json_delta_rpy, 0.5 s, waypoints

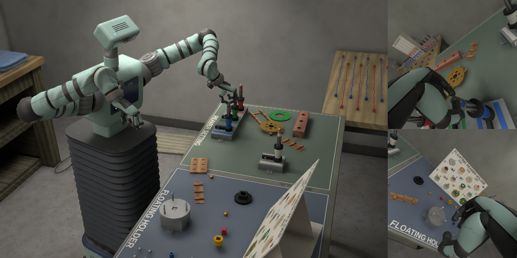R 457 -333 1207, 0 0 -100, 100 0 0, 14, tips 14 21 91, 14 58 92, 5 36 62. L 496 261 1064, 0 0 -100, -75 -66 0, 4, tips 15 -25 91, 15 -48 92, 5 -37 60. Base. Camera 1419 -1305 1952, -51 71 -49, 82 57 -3

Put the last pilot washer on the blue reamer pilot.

{"right": {"position": {"x": 0.1, "y": 0.2, "z": -0.1}, "rotation": {"roll": 0.1, "pitch": -0.1, "yaw": 0.0}, "grip": 0.18, "thumb": {"thumb_x": 0.0, "thumb_y": -0.7, "thumb_z": -0.2}, "index": {"index_x": 0.0, "index_y": 0.1, "index_z": 0.0}, "middle": {"middle_x": 0.0, "middle_y": 0.0, "middle_z": 0.1}}, "left": {"position": {"x": -0.1, "y": -0.2, "z": -2.0}, "rotation": {"roll": 0.1, "pitch": 0.0, "yaw": 0.2}, "thumb": {"thumb_x": 0.0, "thumb_y": 1.0, "thumb_z": 0.0}, "index": {"index_x": 0.1, "index_y": 1.6, "index_z": -0.7}, "middle": {"middle_x": -0.1, "middle_y": 0.0, "middle_z": 0.5}}, "base": {"forward": 0.1, "left": 0.2, "turn_left": 0.0}}
